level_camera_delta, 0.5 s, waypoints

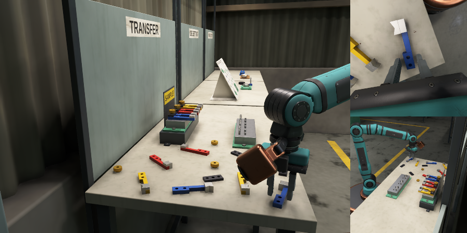R 261 378 638, 0 100 0, 86 0 -50, 36. Base. Camera 406, 0 26 97, 100 2 0

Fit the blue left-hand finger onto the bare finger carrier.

R500516499 B500500500
